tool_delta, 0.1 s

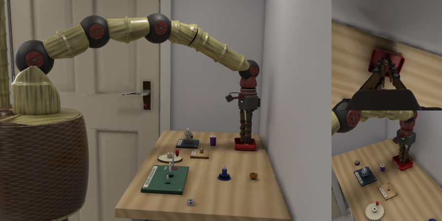R 336 410 1609, 1 100 0, 20 0 -98, 8. Base. Camera 453, 0 18 98, 100 0 0

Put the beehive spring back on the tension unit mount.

R500500503500500500501 B500500500
